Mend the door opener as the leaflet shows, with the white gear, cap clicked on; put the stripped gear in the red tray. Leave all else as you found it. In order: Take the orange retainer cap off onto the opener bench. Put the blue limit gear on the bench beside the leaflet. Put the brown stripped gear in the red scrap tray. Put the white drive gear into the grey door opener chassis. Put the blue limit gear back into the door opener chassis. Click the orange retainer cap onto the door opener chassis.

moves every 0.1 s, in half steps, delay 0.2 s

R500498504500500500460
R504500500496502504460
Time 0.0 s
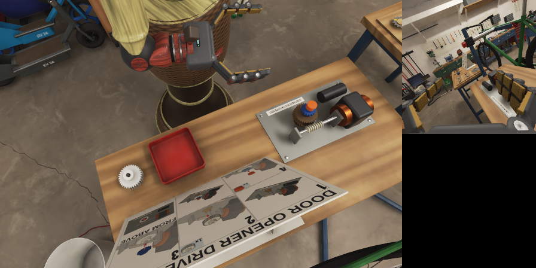C567 R526601345599507511508541409132e460494360

R513504493491508509460
R525510484486514521500
R540518475479522534460
R549522470477526542460
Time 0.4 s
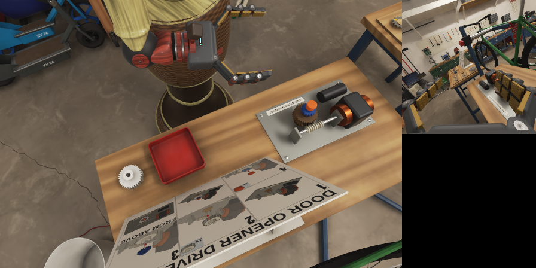C567 R528602343599512507502538407128e461493362

R551524468478526546460
R549526464480524551460
R549526462484522553460
R547526464490520551460
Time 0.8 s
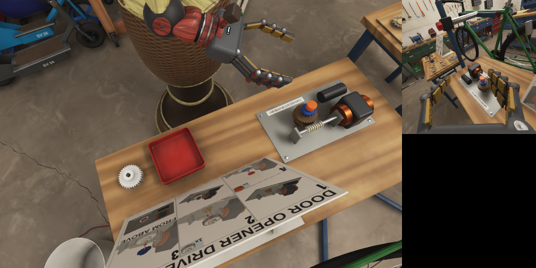C567 R539609336590542486476519405094e472481378

R545526469495516544465
R536524479498510530500
R525522486499506516500
R513516493
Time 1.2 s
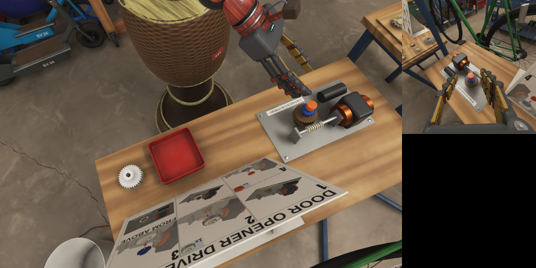C567 R549615328568569473461502408057e483475392

R502506498
R498498500498500500500
hold
R498498502
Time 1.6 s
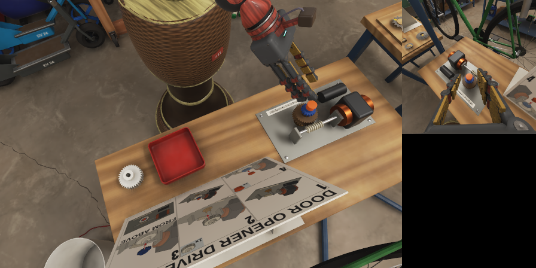C567 R551619327564572472460500409045e486476391

hold
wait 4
R498496502
R498494504
hold
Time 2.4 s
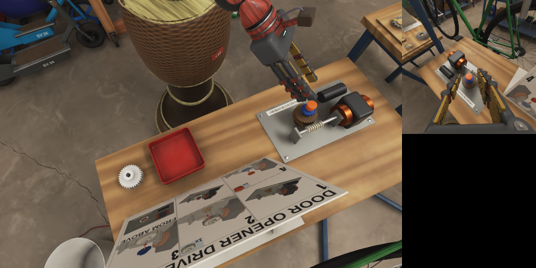C567 R551619327564571472460500409045e486476391

R498496502
hold
hold
hold
hold
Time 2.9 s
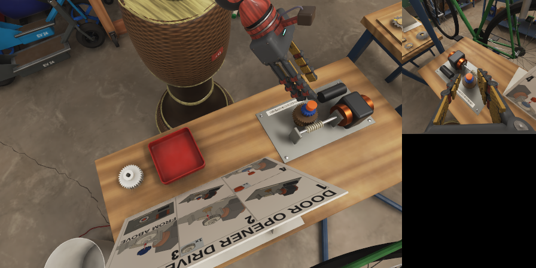C567 R551618327564571472460500409045e486476391

hold
R506510498500500500491
R514528495
R523546492
R527554488
R523546490
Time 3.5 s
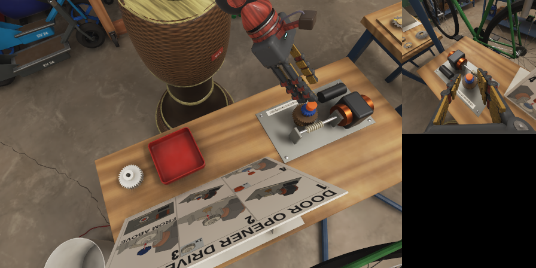C567 R553622326564572472460500408045e488478388

R516530495
R506510498
hold
R498496502
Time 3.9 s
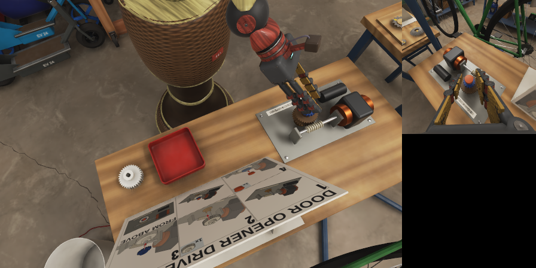C567 R558632324564572472460500408036e494486380

R500498502500500500464
R500498500
hold
hold
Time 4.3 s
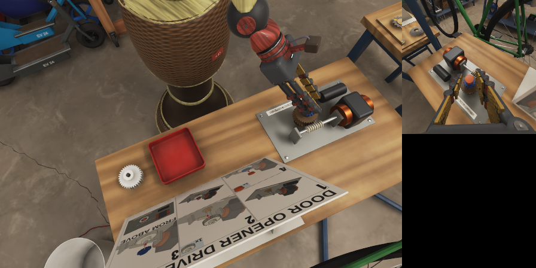C567 R558633324564572472460500408036e494486380

hold
hold
hold
hold
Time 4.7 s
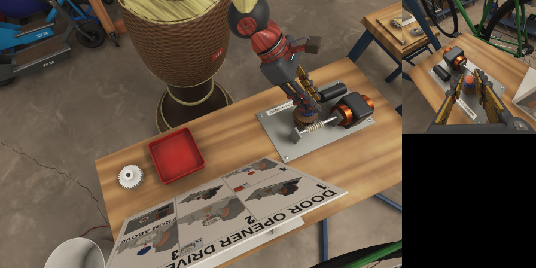C567 R558633324564572472460500408026e494486380

hold
hold
R498490502
R498480502
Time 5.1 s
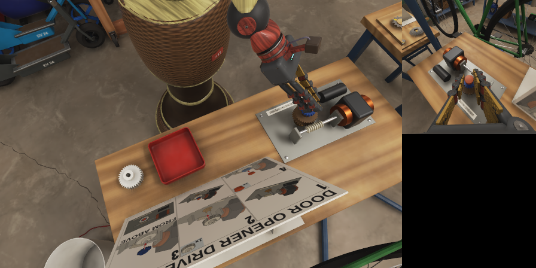C567 R558633324564572472460500408023e494486380

R498460502
R496450504
R484458505500502500500
R466472503500506500500
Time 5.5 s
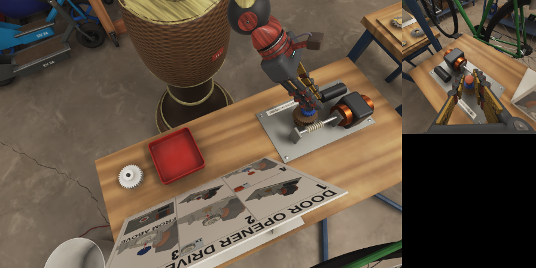C567 R558629324564571472460500409023e493484383

R438498503500512500500
R413522505500516500500
R401534508500518500500
R397538508500518500500
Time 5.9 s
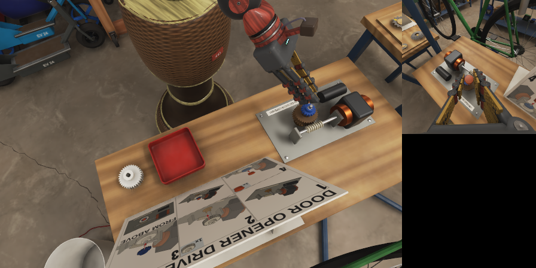C567 R551623325562572469455500411023e488479388

R401548508500518502500
R409558505500518502500
R431572505500514502500e489546441
R456578502500510502500
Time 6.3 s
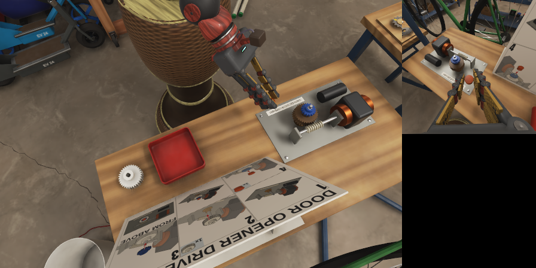C567 R529632327559571461444500417023e480484386

R476568502500506502500
R486550503500504502500
R492532505
R496518504
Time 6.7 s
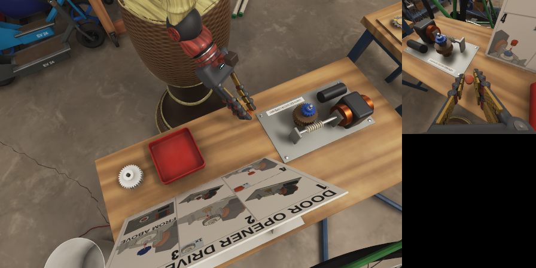C567 R519648327555571457438500421023e478495373

R498508502
R500502502
hold
hold
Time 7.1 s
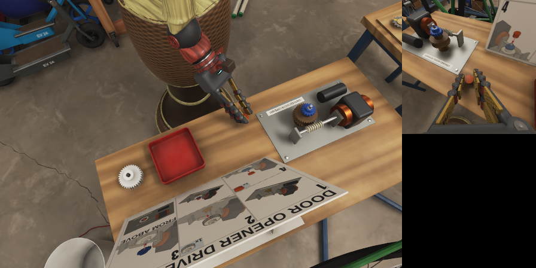C567 R518653327555571456437500422023e478499369

R500498500500500500500
hold
hold
hold
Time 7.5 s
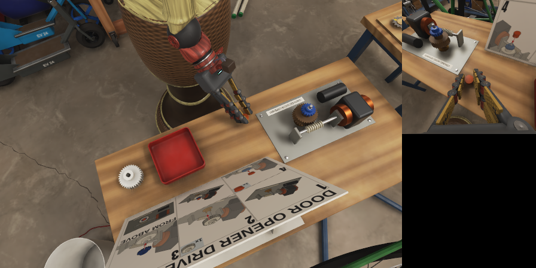C567 R518653327555571456437500422023e478499369

hold
hold
hold
hold
hold
R500496502500500500511
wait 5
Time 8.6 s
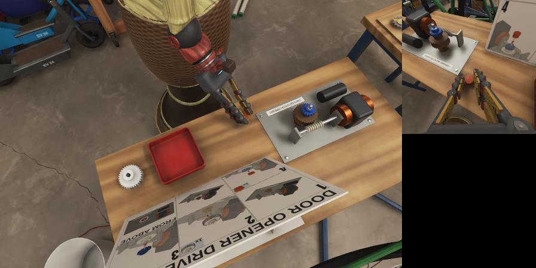C567 R518653327555572456437500422027e478499370

R498494504
R495488508
R491474511500500500510
R487458513
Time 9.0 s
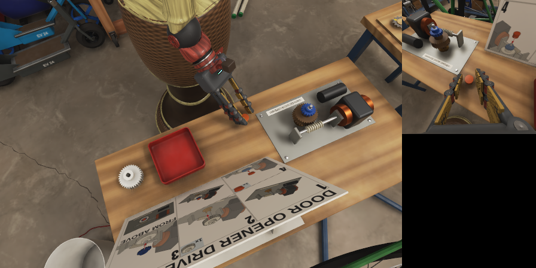C567 R518652327555572456437500422035e478499370

R503448508502490504500
R536446503505472508500
R560444497509458513500
R571440494509450517500
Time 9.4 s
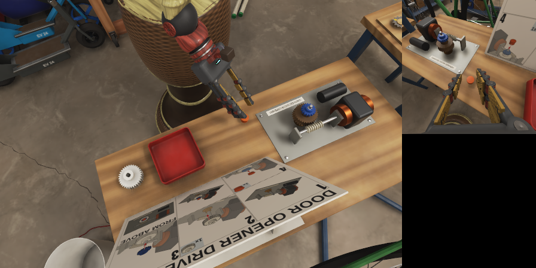C567 R518643329555573460442500419042e476492376

R573440494508448521500
R567448495506452523500
R563456495506458523500
R560468497504462524500
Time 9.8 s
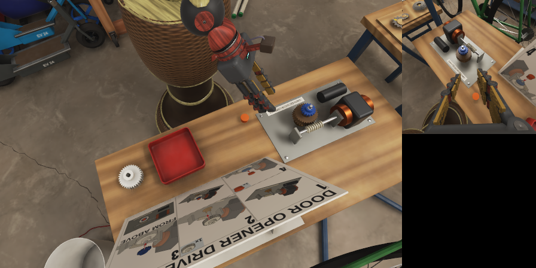C567 R533631327554583485474499403045e482479379

R556476496502464528500
R556484496499468532500
R555490494497472536500
R552498496497472538500
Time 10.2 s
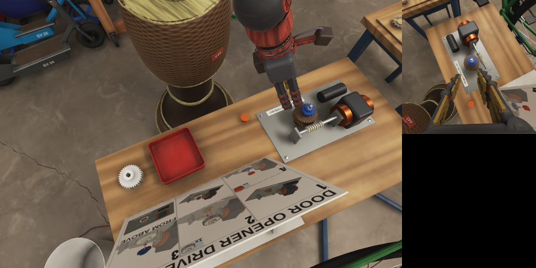C567 R545626326538593501502500400045e491475379

R549502494493474540500
R545506494491478535500
R530514496492484523500
R512522499495492514500
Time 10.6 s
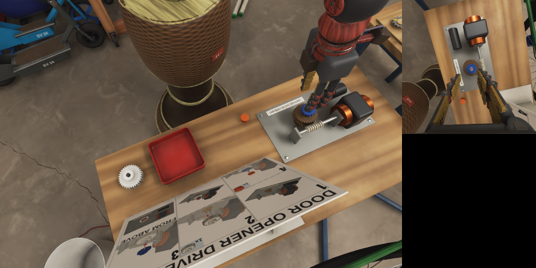C567 R557626324509600502522500403045e505478378

R500516500
hold
hold
hold
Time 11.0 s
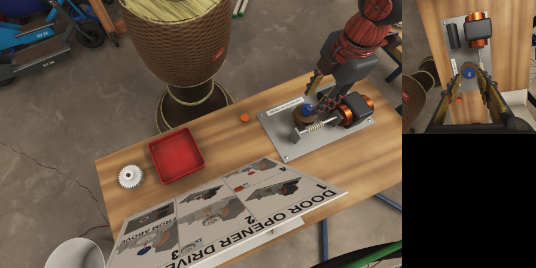C567 R560630323499600500528500404045e513482377

hold
hold
hold
R498510500500498500488
R498524500
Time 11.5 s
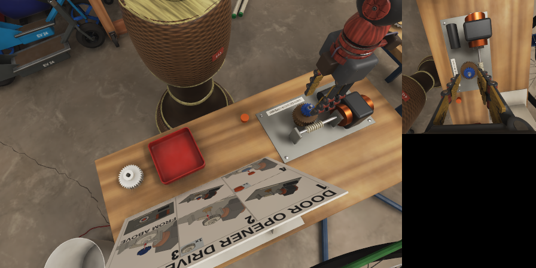C567 R560630323500600500528500404045e513482377

R498530500
R498524498
R496514500
hold
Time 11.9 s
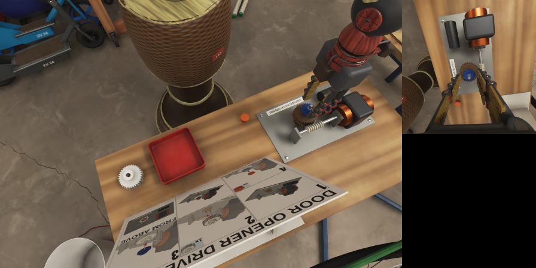C567 R560635323499600500529500404039e515484374

hold
R498496502500500500467
hold
hold
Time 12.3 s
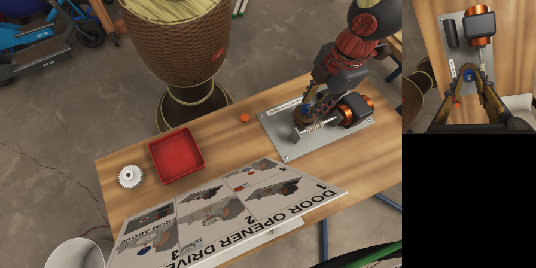C567 R560637323500600500528500404032e516485373

hold
hold
hold
hold
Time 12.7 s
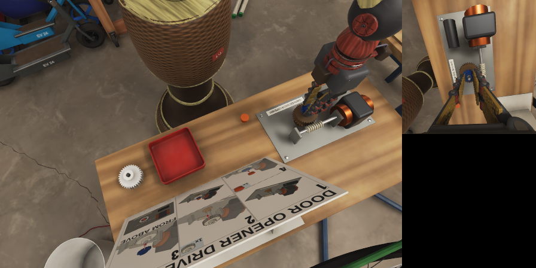C567 R560637323499600500529500404020e516485373

hold
R498484500
R498470500
R498450502
R496440500500502498500
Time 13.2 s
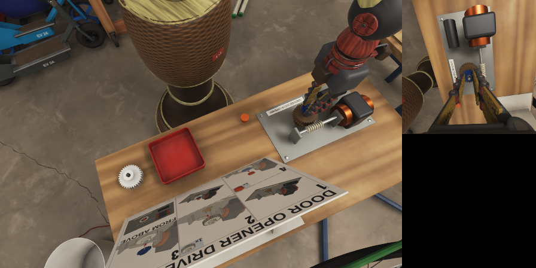C567 R560636323499600500529500404020e515485374

R486446495500504498500
R469468487500506500500
R446498476500512502500
R427522464500518500500
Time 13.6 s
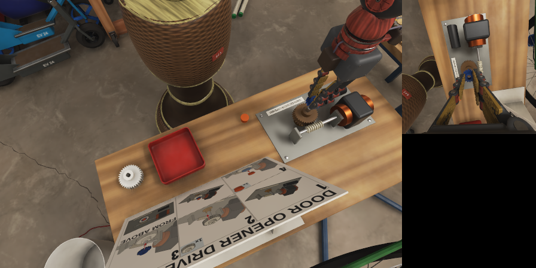C567 R559625322500600500527500404020e510480379

R415534459500520500500
R411536459500520500500
R417546463500520502500
R428558468498516502500
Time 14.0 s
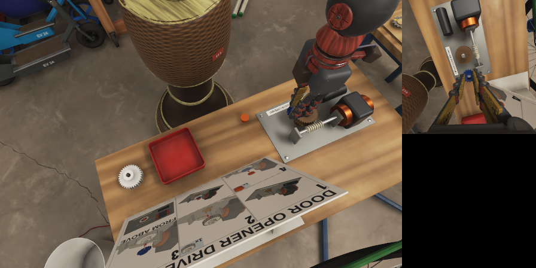C567 R545629316500600500516500401020e505480374

R450570476498512502500
R469574485498508502500
R484562495
R492544499
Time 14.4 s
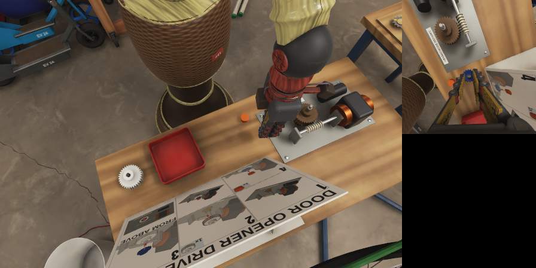C567 R529642309500600501503501400020e501486363

R496526502
R498514502
R500504502
hold
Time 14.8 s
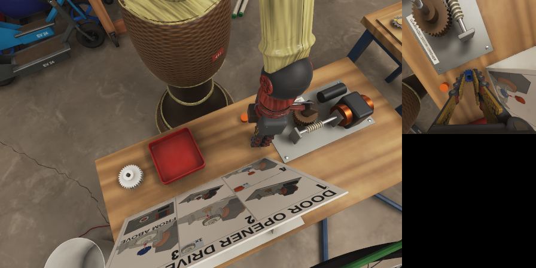C567 R527653307500600500502500400020e503493356

R500502502500502500500
hold
hold
R500498502
